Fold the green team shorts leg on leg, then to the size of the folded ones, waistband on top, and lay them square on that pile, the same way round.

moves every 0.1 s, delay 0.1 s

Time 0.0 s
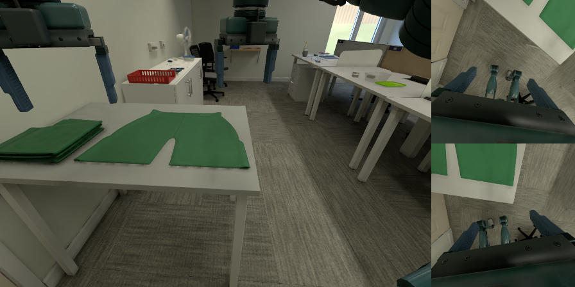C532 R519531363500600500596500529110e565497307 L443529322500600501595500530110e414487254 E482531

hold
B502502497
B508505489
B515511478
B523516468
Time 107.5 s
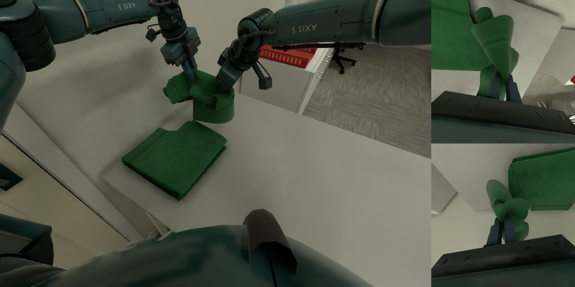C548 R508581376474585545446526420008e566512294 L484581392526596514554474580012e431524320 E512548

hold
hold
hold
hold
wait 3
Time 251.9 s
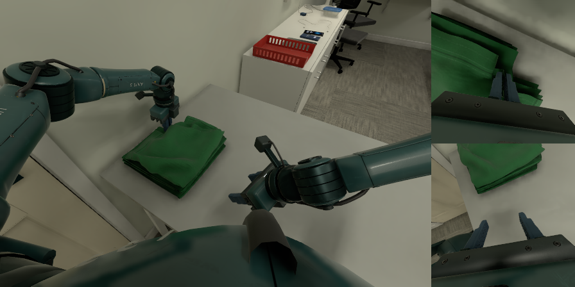C548 R518610308460582540571500571067e606528282 L454631383489599503540502592007e427548320 E512548

L495499506501502502500
L493499507501502502500
L493499507501501502500
L493500506501501502500
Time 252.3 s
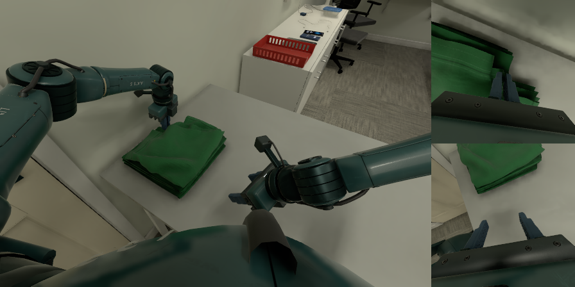C548 R518610308460582540571500571067e606529282 L452630385487599504542502591007e428548320 E512548

L494500506
L495500506501501501500
L496500505501501501500
L497500503
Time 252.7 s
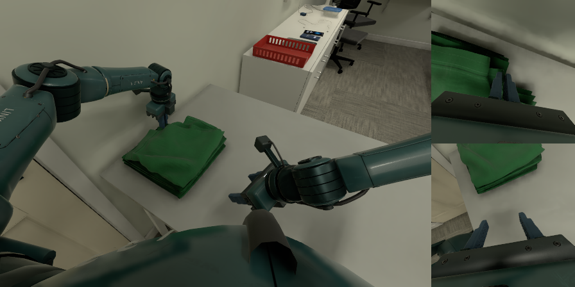C548 R518610308460582540571500571067e606529282 L449630387485599505543502590007e429549321 E512548

hold
hold
L499500502501501502500
L497500504502502504500
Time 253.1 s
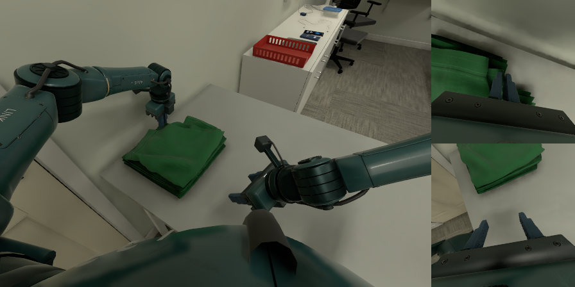C548 R518610308460582540571500571067e606529282 L448630388484599506544502590007e430549321 E512548

L497500506503503505500
L496500507504504506500
L496500508504504507500
L496500508504504507500
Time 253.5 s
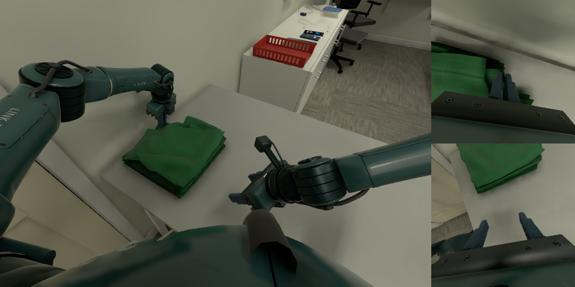C548 R518610308460582540571500571067e606529282 L447630390478597510547501588007e431549321 E512548

L496500507504504507500
L496500507503504506500
L497499506503503505495
L497500505503502505500
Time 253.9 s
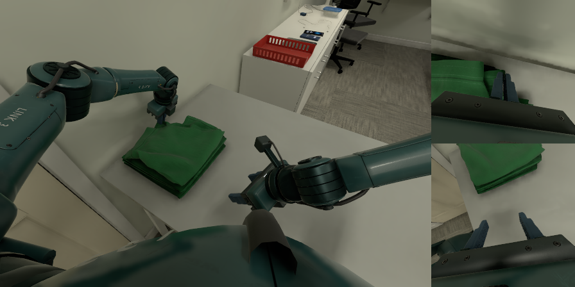C548 R518610308460582540571500571067e606529282 L445630394469593517553502585004e434549322 E512548

hold
hold
hold
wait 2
L501501500500501499500
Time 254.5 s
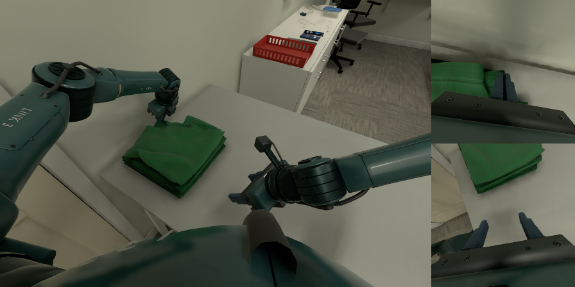C548 R518610308460582540571500571067e606529282 L444630395465591520554502584003e435549322 E512548

L502502499499501498500
L503503498
L502503499499500498512
L502502500
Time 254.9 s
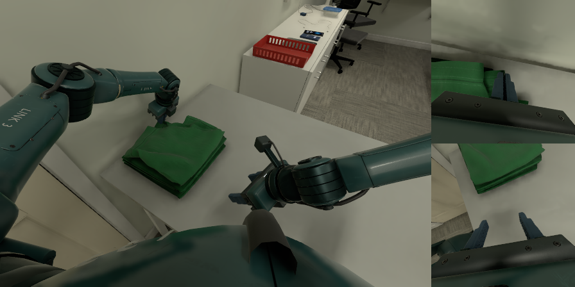C548 R518610308460582540571500571067e606529282 L445631395467592520555502584003e435550322 E512548

L502501501499500500522
L503499502500500500500
L503497503500500500510
L502494504
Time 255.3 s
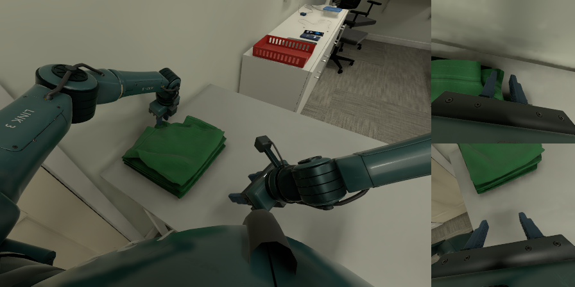C548 R518610308460582540571500571067e606529282 L446631395468593519555502584031e436550322 E512548

L502493503
hold
L500498500
hold
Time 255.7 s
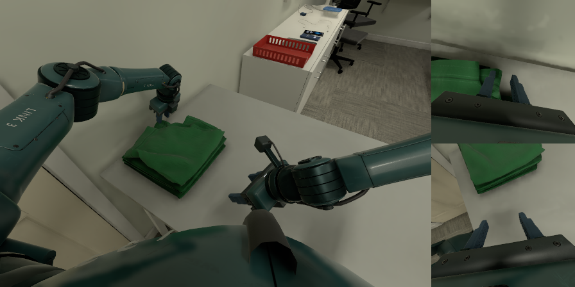C548 R518610308460582540571500571067e606529282 L447629396468593519555502584033e437550322 E512548

hold
L501495501499500499500
L502490501498500498503
L503486500497500497500
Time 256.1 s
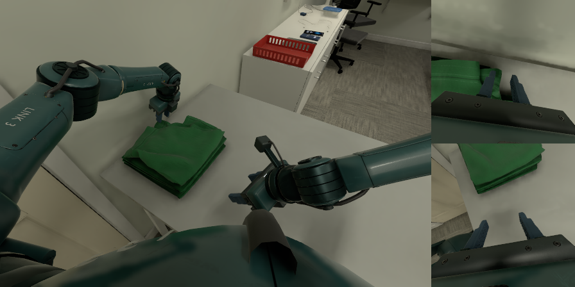C548 R518610308460582540571500571067e606529282 L447628396468593518555502584033e437549322 E512548

L503485499496500496500
L504485497495499495500
L506485496493498494500
L507486495493498493500
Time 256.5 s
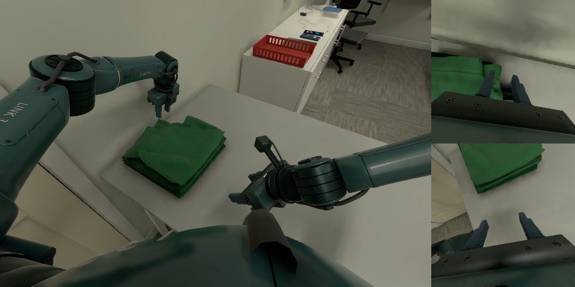C548 R518610308460582540571500571067e606529282 L449621396475596512554504584036e436546322 E512548

L508487493493498493503
L507488492493498494500
L508489492493499495500
L508492492494499495500
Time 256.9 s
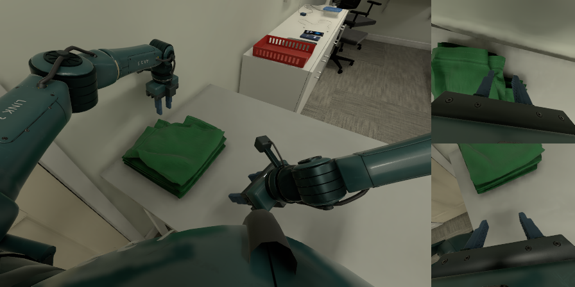C548 R518610308460582540571500571067e606529282 L452615393484599500552508585039e438545323 E512548

L507494493496499496500
L503496496498499498500
hold
hold
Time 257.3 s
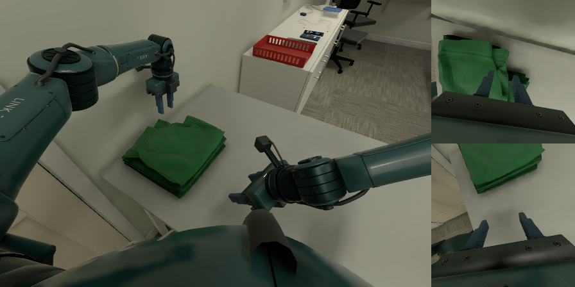C548 R518610308460582540571500571067e606529282 L454613390489599495552510585039e438544323 E512548

hold
L497502499501500500500
L495504497503499500497
L493504496504499501500
L492505495505500501500
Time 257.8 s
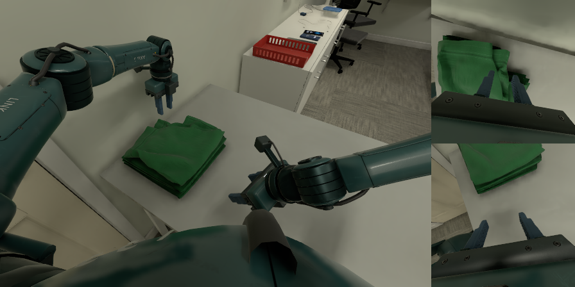C548 R518610308460582540571500571067e606529282 L453613390489599497552509585038e434543322 E512548

L492506494505500500500
L491507494505499500500
L491508494506499501500
L492509494506499501496
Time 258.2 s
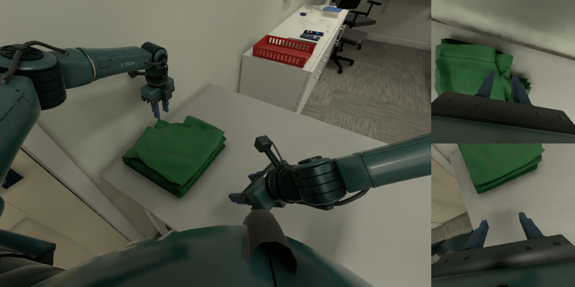C548 R518610308460582540571500571067e606529282 L450616387488599505551502586036e424542320 E512548

L493509495506499500500
L493509495507500500500
L493510495507500500500
L494511494506499500497
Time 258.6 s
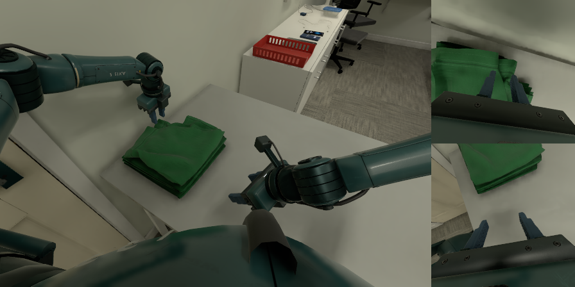C548 R518610308460582540571500571067e606529282 L446620385487598515550494586032e416541317 E512548

L495512495505499500500
L496512497505500500500
L498512499504500500500
L499513500e502503501
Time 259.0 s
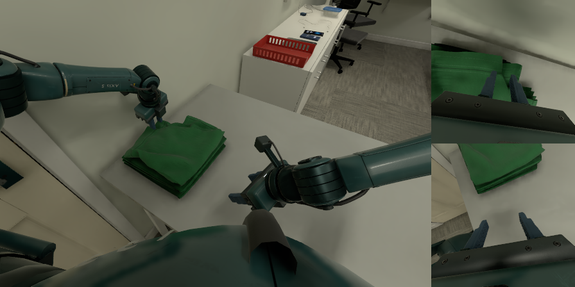C548 R518610308460582540571500571067e606529282 L444625383487596523549486586029e411542315 E512548

L500513500e504504502
L500510500e503504501
L500506500
L500502501
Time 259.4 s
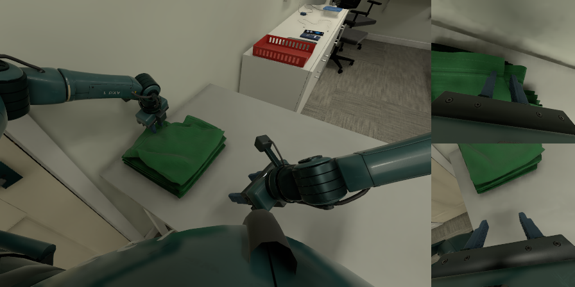C548 R518610308460582540571500571067e606528282 L444630383487596525549485586029e412544315 E512548

hold
hold
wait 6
L500501500498500502500
L500503500495500504500
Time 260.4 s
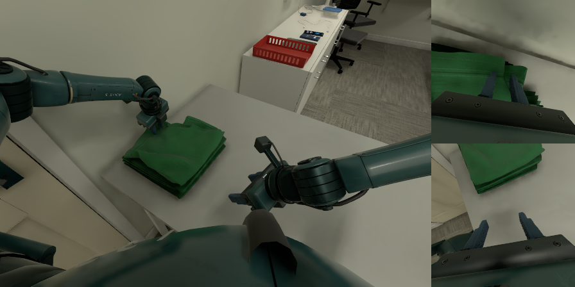C548 R518611308460582540571500571067e606529282 L444631383487596525549485586029e412545315 E512548

L500503500494500504494
L500502500495500503500
L500502500497500501490
L501502501
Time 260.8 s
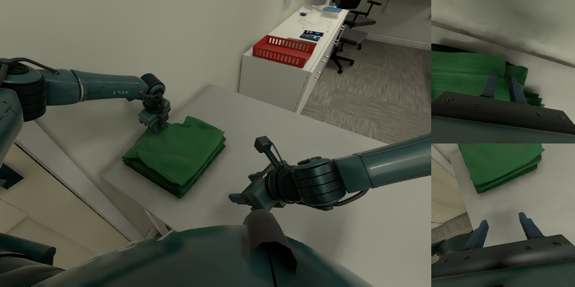C548 R518611308460582540571500571067e606529282 L444632383482597518550493586025e417546317 E512548

L501501502500500500493
L501501502
hold
hold
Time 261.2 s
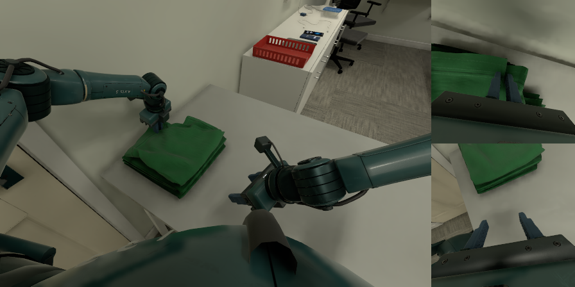C548 R518611308460582540571500571067e606529282 L444632383481597516550495587013e418546318 E512548

L501502501501500500494
L501502502501500500494
hold
hold
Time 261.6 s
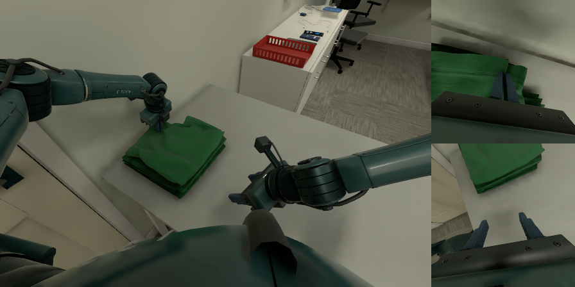C548 R518611308460582540571500571067e606529282 L444632384481597517550495587005e419546318 E512548

L500501501
hold
L500502501
hold
hold
L500501500
hold
L500502501
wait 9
L500501500
hold
L500502501
hold
hold
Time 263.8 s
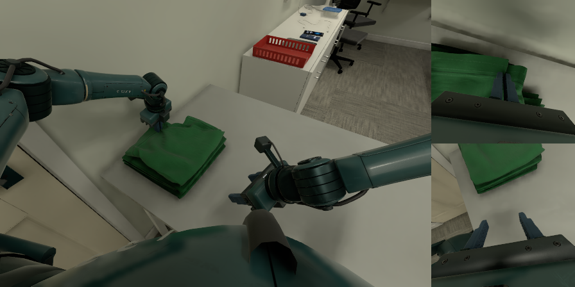C548 R518611308460582540571500571067e606529282 L444632384481597517550495587005e419546318 E512548

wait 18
L500501500
hold
L500502501
hold
hold
hold
hold
hold
hold
hold
hold
hold
hold
hold
hold
hold
L500499500
L500497501
L501495502500501499500
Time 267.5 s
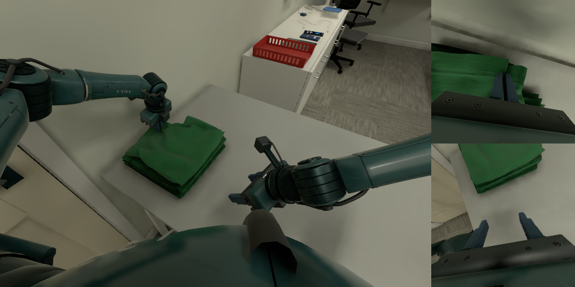C548 R518611308460582540571500571067e606529282 L444632384481597517550495587005e418546318 E512548

L502494502
L502495503500500500495
L502496504
L503497506
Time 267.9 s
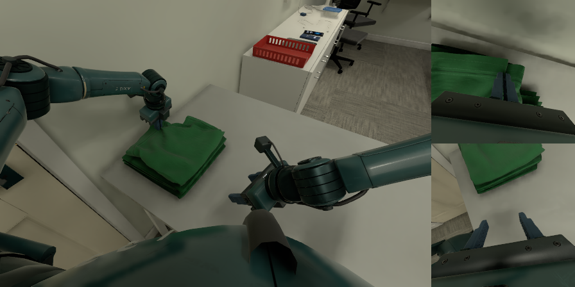C548 R518611308460582540571500571067e606529282 L445629385482597517550495586004e419545318 E512548

L504498507
L504499506
L503499505
L502500504
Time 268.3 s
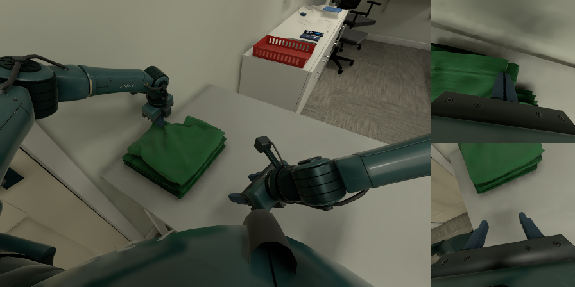C548 R518611308460582540571500571067e606529282 L446628387482597516550495586002e421546319 E512548

L501500502
hold
hold
hold
L499502499
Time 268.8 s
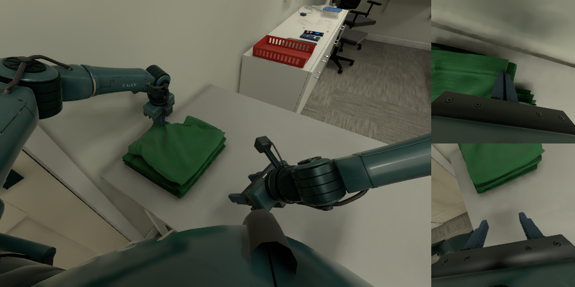C548 R518611308460582540571500571067e606529282 L447628388482597516550495586002e423546319 E512548

L499504499
L499505499501500500500
L500504499501500500513
L500502500
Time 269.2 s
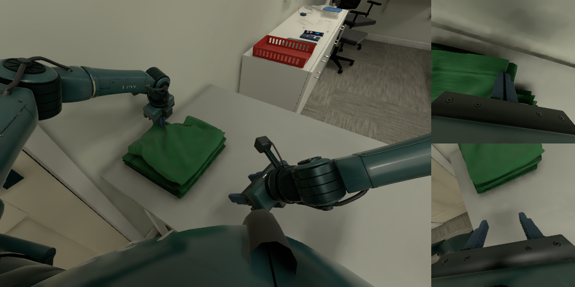C548 R518611308460582540571500571067e606529282 L447630388482597517550494586003e422546319 E512548

L501501502500500500519
L503498504
L503496504500500500509
L502492504
